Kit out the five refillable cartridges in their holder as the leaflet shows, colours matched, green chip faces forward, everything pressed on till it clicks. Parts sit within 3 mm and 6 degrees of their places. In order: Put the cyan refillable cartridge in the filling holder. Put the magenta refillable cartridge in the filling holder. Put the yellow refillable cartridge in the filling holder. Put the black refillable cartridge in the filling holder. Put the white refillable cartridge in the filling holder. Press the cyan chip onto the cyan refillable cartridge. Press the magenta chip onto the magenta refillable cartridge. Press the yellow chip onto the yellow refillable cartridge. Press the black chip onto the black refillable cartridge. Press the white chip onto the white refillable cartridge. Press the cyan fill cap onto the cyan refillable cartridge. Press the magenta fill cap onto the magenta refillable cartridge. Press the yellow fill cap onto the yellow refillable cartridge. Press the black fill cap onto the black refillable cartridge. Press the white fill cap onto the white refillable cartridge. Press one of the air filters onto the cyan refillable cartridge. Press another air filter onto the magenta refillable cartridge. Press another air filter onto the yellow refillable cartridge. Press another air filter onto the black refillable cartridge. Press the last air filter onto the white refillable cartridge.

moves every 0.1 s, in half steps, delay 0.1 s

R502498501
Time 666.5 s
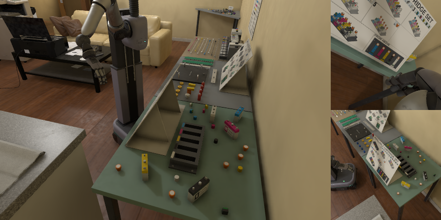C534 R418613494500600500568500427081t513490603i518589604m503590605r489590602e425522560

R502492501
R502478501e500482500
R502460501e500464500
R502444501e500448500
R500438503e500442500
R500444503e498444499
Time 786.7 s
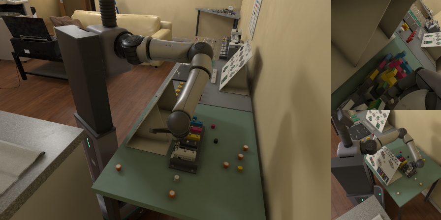C534 R516634395499600501528499596006t513527604i513552605m505538553r492536547e535558433

R503502501
R503506501
R503510501
R500510500
R500510500
R498510501
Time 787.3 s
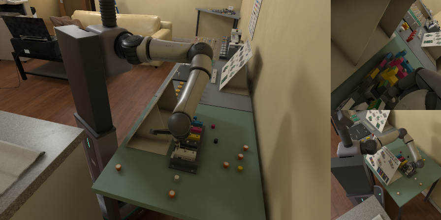C534 R516635395499600502528499596006t513527604i513552605m505538553r492536547e534558433

R499508503
hold
hold
hold
R501508502
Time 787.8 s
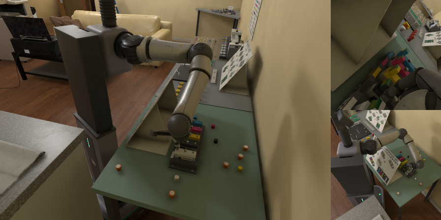C534 R516636395499600501528499596006t513527604i513552605m505538553r492536547e534558432

R501514502t501515494i503484494
R500520500
R500522500
R500520500498500501500t502515495
hold
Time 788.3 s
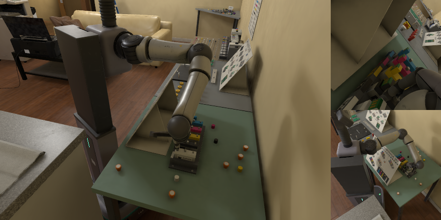C534 R516638395500600501528499596005t512527603i514552605m505538553r492536547e534559431

hold
hold
R502504499t501512497i501488496
R502498499t500504499i500496499
R500496500t500499500i500501500
R501496502t500498500i501502500
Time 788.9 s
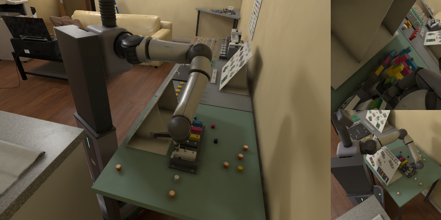C534 R516639395499600501528499596006t512527604i513552605m505538553r492536547e534559431

R501494502t500497500i501503500
R499486503t500496500i500503500
R500464504t500492500i499508500m500499504r500499504
R501444511500498500500t500492500m500498506
R512440539500492500500t500494501m500498506r500499505
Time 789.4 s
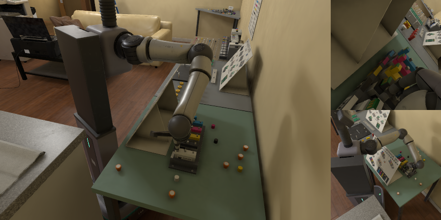C534 R517637395499600501528500596014t512521604i513558605m505538553r492535548e534558432

R526450572500486500500i500502500m500500505r500499505e522460572
R538472607500480500500m500501504e521444596
R547490630500476500500e517442614
R551504641500472500500i500501500r500500501
R552510647500470500500
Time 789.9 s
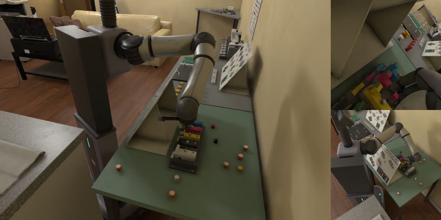C534 R522628409499600500518500598022t512515605i513563605m505537562r492534555e539551448

R553514649502470499500
R551516650502470499500
R551516650502472499500
R550516648500472500500
R550516648500472500500
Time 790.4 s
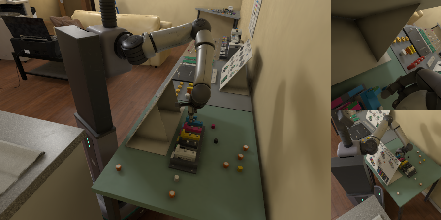C534 R533631439500600500498500600022t512515605i513564605m505537562r492534555e538544474

R550522644500472500500
R544536629502474499500
R535554604502478499500
R522570568
R510576535
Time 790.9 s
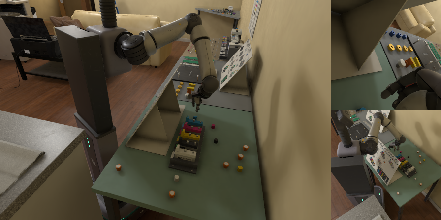C534 R543637466499600500479500598022t512515605i513564605m505537562r492534555e531543492

R503556514
hold
R498510501499500498500
hold
hold
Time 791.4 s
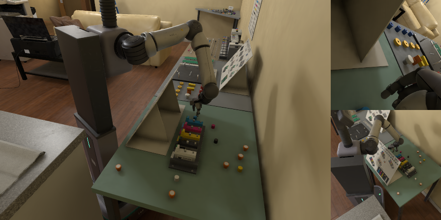C534 R545648470499600501476499597022t512515605i513564605m505537562r492534555e533550493

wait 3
R496498500
hold
R497498499
hold
hold
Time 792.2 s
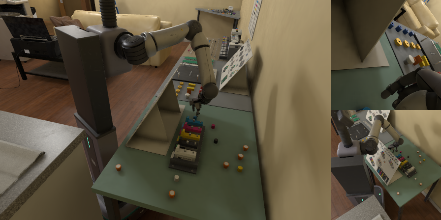C534 R544648470500600500476500597022t512515605i513564605m505537562r492534555e533550493

R499508498t501506500i500496500
R499518498
R499528498i500496500
R499530498t500505500i500496500
R500528500t500504500
R498524501t500504500i500496500
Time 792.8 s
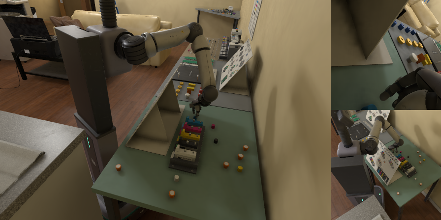C534 R544651469500600500476500597015t513521605i513560605m505537562r492534555e534552492

Rt500504500i500496500
Rt500505500
Rt500505500i500496500
Rt500501500i500499500
Rt500504498i500496499
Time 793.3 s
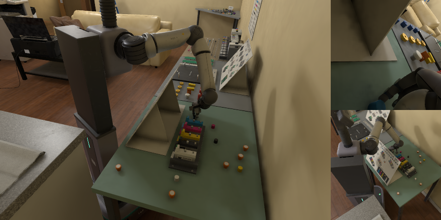C534 R544655469500600500476500597006t513527605i513555605m505537562r492534555e535555491

Rt500509496i501491497m500500497r500500498
Rt501513495i502488496
Rt501512496r500500497
Rm500500497
Rt501511497r500500498
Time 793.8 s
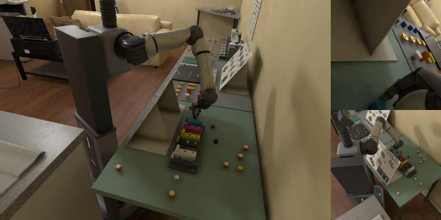C534 R544655469500600500476500597004t513529604i513553605m506537559r492534553e535555491

Rm500500497r500500498
Rm500500497r500500498
R497494499t502513496i502487496r500500498
R497464490502502499500t502515495i502486495m500500498r500500498
R493432474502506499500i502485495m500500498r500501498
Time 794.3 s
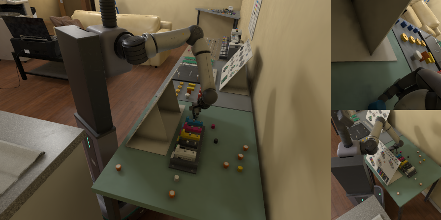C534 R544654469500600500476500597004t513529604i514553605m506537555r492534550e535555491

R484404442503516501500m500501498
R475394409503526501500r500501499
R467400383505534502500
R465414375505536502500
R471454397504530503500r500501499
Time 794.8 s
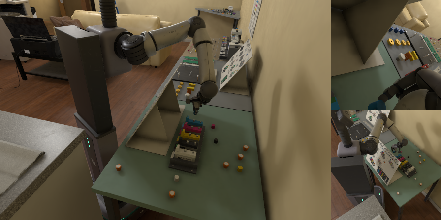C534 R541636454500600502491498600004t513529604i514553605m506538553r492535548e535545485

R476492428502520503500
R488510461501512502500
R493510483
R497504495500502500500
hold
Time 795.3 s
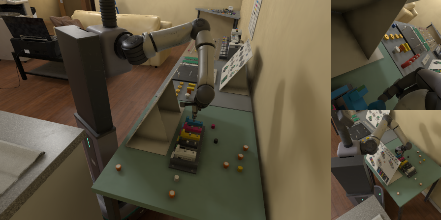C534 R538634443499600504503496600004t513529604i514553605m506538553r492536547e538545474

hold
R500504500
R500508500497500499500
R500510500
R500512500
R500512500
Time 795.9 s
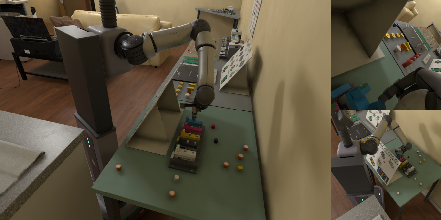C534 R538635442499600503502497600004t513529604i514553605m506538553r492536547e538545474

R498512501
R498508501
hold
hold
hold
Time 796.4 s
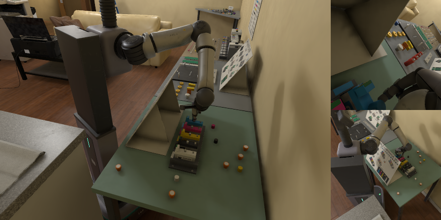C534 R538637442499600503502497600004t513529604i514553605m506538553r492536547e538547473

R498504501t503517494i502483494
R500510500t503519493i502481493
R500516500t503519492
R500518500
hold
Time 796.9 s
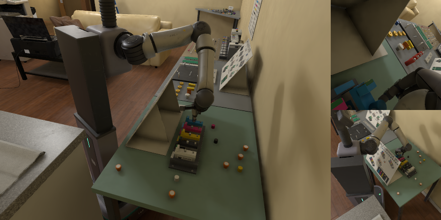C534 R538638442500600503502497600004t514530604i513553605m506538553r492536547e539547472

Rt502518493
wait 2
R501504502t501509497i502490497
R501498502t501500500i500499500
R501496502t500498500i500501500
R500494500t500497500i500502500
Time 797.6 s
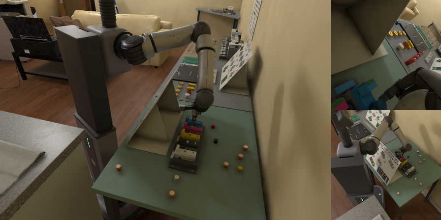C534 R538639442500600503502497600005t514529604i513554605m506538553r492536547e539548472

R500492500t500497500i500503500
R498486501t500490500i500508500m500499502r500499502
R502466503500498500500t499489501i500509500m500500505r500499504
R511450508500496500500i500505500m500500505r500499504
R547464519497486499500i500501500m500500505r500499505
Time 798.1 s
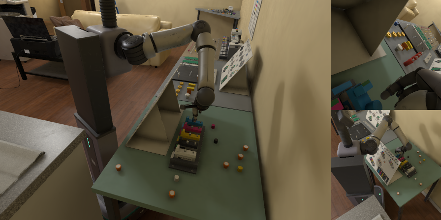C534 R539635442499600503502497600020t513518604i513564605m506538556r492535550e538546473

R585494533497476499500m500499504r500499504
R616532543497468499500m500499504r500499504
R627560548497464499500
R607578541497470499500
R576582531496478497500
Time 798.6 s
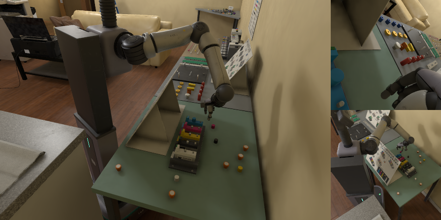C534 R557638449499600501484499599022t513515605i513564605m506537562r492534555e538549477

R543560520498488497500
R519534510
hold
hold
hold
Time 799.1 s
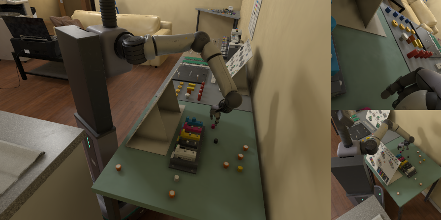C534 R565648452500600500476500597022t513515605i513564605m506537562r492534555e540558476

hold
R500508500t500506500i500495500
R500518500
R500526500i500495500
R499530498t500505500i500495500
R500528500t500505500i500495500
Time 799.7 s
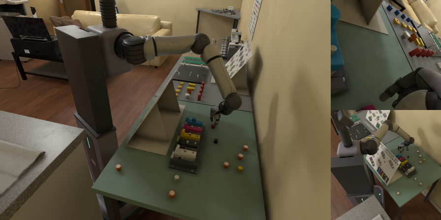C534 R565651452500600500476500597014t513521605i513558605m506537562r492534555e540560475

R500522500t500505500i500495500
R498514501t500505500i501495500
Rt500505500i501495500
Rt500502499i500498499
Rt500507498i500494498m500500499r500500499
Rt501512496i501489496m500500497r500500497
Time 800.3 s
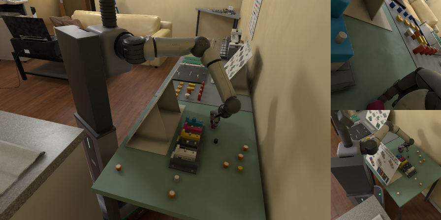C534 R565655452500600500476500597006t513526605i513553606m506537562r492534555e541563474

Rt501513495i502488496
Rt501513496i502488496m500500497
Rm500500497r500500498
Rr500500498
Rm500500497r500500498
hold
Rm500500498r500500498
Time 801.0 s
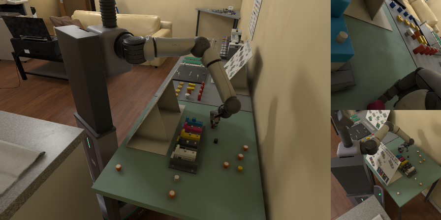C534 R565655452500600500476500597005t513527604i513552605m506537556r492534551e540563474

R498494501t502515495i502486495m500500498
R498470501t502516494i503484494r500501498
R496440500m500501498
R484412493502506499500t502516494r500501499
R465400478502516499500r500501499
R436406458502530499500
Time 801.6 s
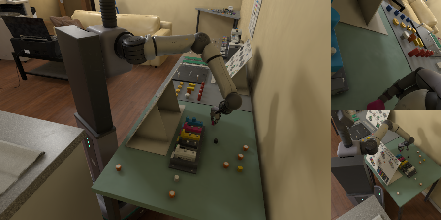C534 R565649451500600500477500597005t513528604i514552605m506538553r492535548e540558476

R410418440501542502500
R392432429501552502500
R385442424501554502500
R387458428503554501500
R398478435503548501500
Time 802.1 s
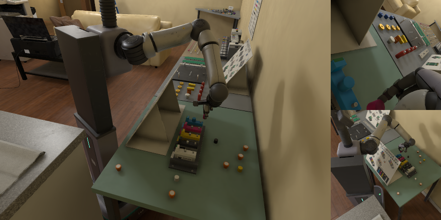C534 R551632441500600501501499600005t513528604i514552605m506538553r492535547e538544473

R426510454501536502500
R456534474501520502500
R480534488
R492522498
hold
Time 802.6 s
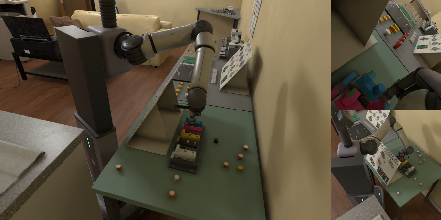C534 R535633430500600502528498596005t513528604i514552605m506538553r492535547e539545464

hold
hold
hold
R502502499499500498500
R503506498
R502510499499502498500
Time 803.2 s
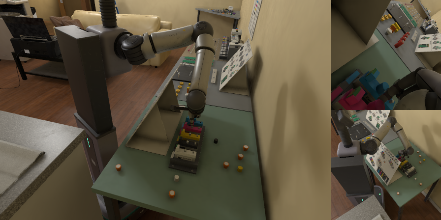C534 R534634430500600502528498596005t513528604i514552605m506538553r492535547e539546463

R501512502
R501512502t503516495r500501499
R499512503499500498500
R498508501
hold
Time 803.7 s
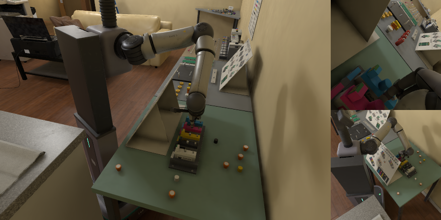C534 R535636430501600502529498596005t514528604i514552605m506538553r492536547e539547462

hold
hold
R498506501t502518493i503482493
R500512500t502519492i503480492
R500516500t502520492
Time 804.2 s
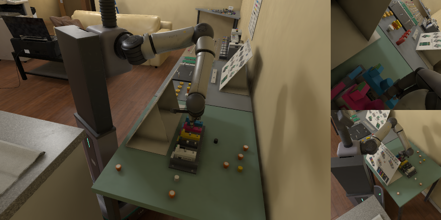C534 R535637430502600502528498596005t514528604i514552605m506538553r492536546e539547462

R502518499i501479491
Rt502519493
Rt503519493
R503512501i504480492
hold
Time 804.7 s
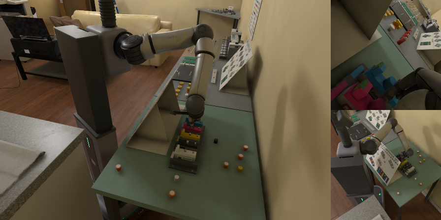C534 R535639430502600502528498596004t513528604i513552605m506538552r492536546e540548460

hold
Ri500479491
hold
hold
R500500500t503514495i503485495
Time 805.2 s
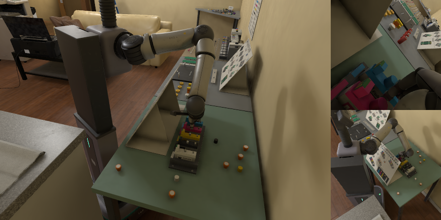C534 R535640430502600502528498596004t513529604i513552605m506538552r492536546e540548460

R500498500t501505499i501495499
R500496500t500499500i500501500
R501496502t500498500i499502500
R499494503t500497500i499503500
R499488503t500496500i499503500
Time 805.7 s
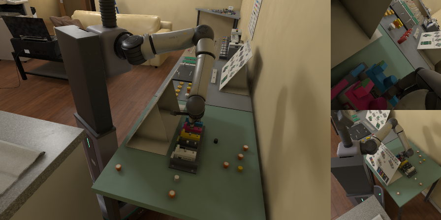C534 R535640430502600502528498596007t514527604i513554605m506538552r492536546e540548460

R500466500500502500500t500489500i500509500m500499504r500499504
R508448493500506500500t499490500i500507500m500499505r500497505
R528450468498524501500m499500505r500498506
R554466440499544503500i500502500m499500505r500499505
R579490415499564503500m500500505r500500504
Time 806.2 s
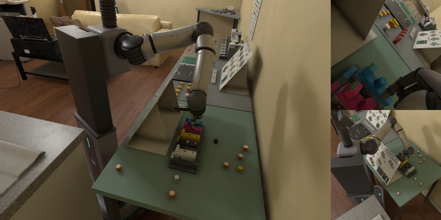C534 R537633428501600501532498595021t513516604i512563605m506537557r492534551e539545462

R592508399501576502500
R600520392500582500500m500500502
R602526391500584500500
R604528390497586499500e493524433
R604530390497586499500
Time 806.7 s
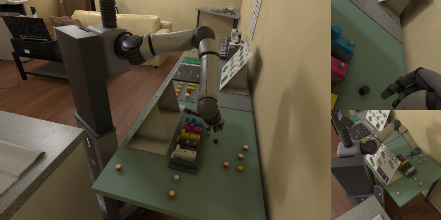C534 R555634409500600501573500568023t513515604i512563605m505537562r492534555e539548451

R605534389497586499500
R599540395499582498500
R581550414499568498500
R556556439498548497500
R531542465496528497500
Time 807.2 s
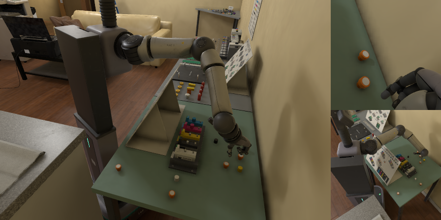C534 R573641390499600501597501523023t513515604i512564605m505537562r492534555e537556438

R514524483
hold
hold
hold
hold
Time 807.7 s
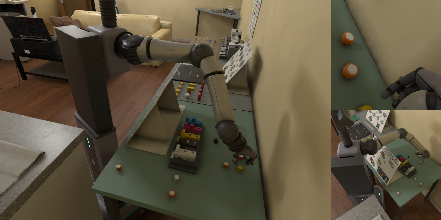C534 R579648383500600500600500507023t513515604i512564605m505537562r492534555e535559434

R499508503t500505500i500495500
R501516502500502500500
R501526502i500495500
R501528502t500504500i500494500
R499526503i500494500
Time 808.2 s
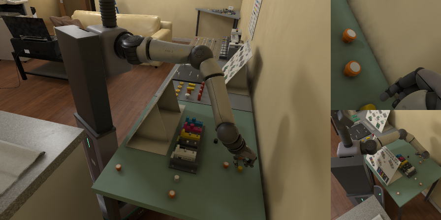C534 R579650383500600500600500506016t513519604i513559605m505537562r492534555e535561433

R499522503499500498500t500504500i500494500
Rt500504500i501494500
Rt500504500i501494500
Rt500504500i501494500
Rt500503499i500496498
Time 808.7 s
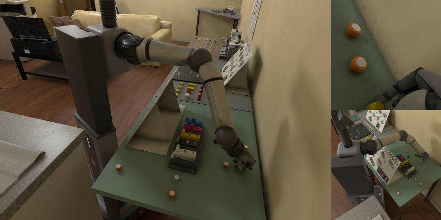C534 R579655383500600500600500506008t513524605i513551606m505537562r492534555e534563431

Rt500508498i501491497m500500498r500500498
Rt501513496i502487495m500500497
Rr500500497
Rt501514496i502487495m500500497
Rr500500498
Rm500500497r500500498
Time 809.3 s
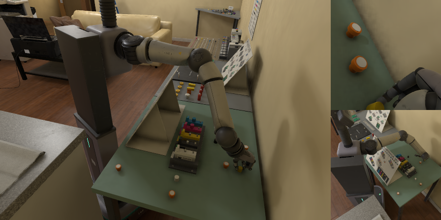C534 R579655383500600500600500506006t513524604i513550605m505537559r492534553e534563431

hold
Rm500500497r500500498
hold
Rt502514496m500500498r500500498
R499500503
Rm500501498r500501498
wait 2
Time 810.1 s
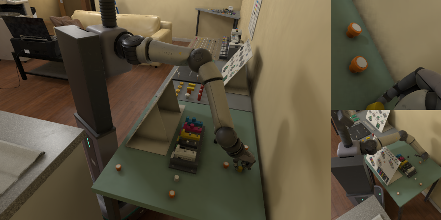C534 R579655383500600500600500506006t513524604i513549605m505537554r492534548e534563431

R493474508500496500500t502517495i503485494r500501499
R483448514500488500500t502518494i503484493
R456428536500468500500
R425424555501446502500
R402430570501430502500
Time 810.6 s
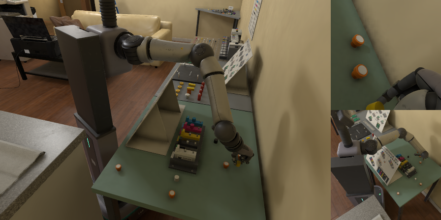C534 R575648387500600500599500516006t513525604i513549605m505538553r492536547e536559435

R391440579503422501500
R386446584503418501500e506466536
R384450585503416501500
R384452585504416500500
R384454585504416500500
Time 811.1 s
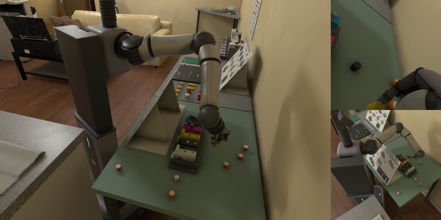C534 R554636402500600500576500565006t513525604i513550605m505538553r492536547e538551444

R386460584503418501500
R393472580503422501500
R416498563503438501500
R442520544504458503500
R467524523504476503500
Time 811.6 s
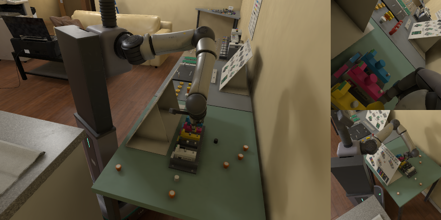C534 R533631417500600500535499594006t513525604i513550605m505538553r492536547e539549454

R483516511
hold
hold
hold
hold
R502504499496500500500
